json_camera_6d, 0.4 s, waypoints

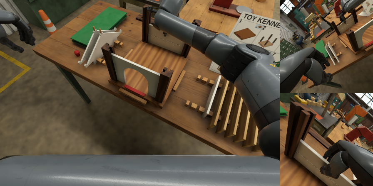R 147 -341 742, -1 47 88, 41 -80 43, 23, tips 17 27 124, 25 67 125, 6 66 125, -14 66 121. L -381 -161 444, 0 50 87, -42 79 -45, 22, tips 17 -27 124, 25 -66 125, 6 -66 124, -14 -66 121. Base. Head 0 60. Camera 615, 0 -50 -87
{"right": {"position": [0.147, -0.341, 0.742], "rotation": [-0.911, -0.370, 0.183, 0.413, -0.800, 0.435], "gripper": 0.023, "thumb": [0.017, 0.027, 0.124], "index": [0.025, 0.067, 0.125], "middle": [0.006, 0.066, 0.125], "ring": [-0.014, 0.066, 0.121]}, "left": {"position": [-0.381, -0.161, 0.444], "rotation": [0.908, 0.364, -0.207, -0.419, 0.787, -0.452], "gripper": 0.022, "thumb": [0.017, -0.027, 0.124], "index": [0.025, -0.066, 0.125], "middle": [0.006, -0.066, 0.124], "ring": [-0.014, -0.066, 0.121]}, "base": [0.000, 0.000, 0.000], "head": [0.001, 1.049]}

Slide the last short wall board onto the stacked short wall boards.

{"right": {"position": [0.163, -0.382, 0.685], "rotation": [-0.950, -0.275, 0.144, 0.311, -0.829, 0.466], "gripper": 0.009, "thumb": [0.017, 0.038, 0.122], "index": [0.025, 0.059, 0.123], "middle": [0.006, 0.063, 0.124], "ring": [-0.014, 0.064, 0.121]}, "left": {"position": [-0.381, -0.161, 0.444], "rotation": [0.908, 0.364, -0.207, -0.419, 0.787, -0.452], "gripper": 0.022, "thumb": [0.017, -0.027, 0.124], "index": [0.026, -0.066, 0.125], "middle": [0.006, -0.066, 0.124], "ring": [-0.015, -0.066, 0.121]}, "base": [0.000, 0.000, 0.000], "head": [0.001, 1.049]}
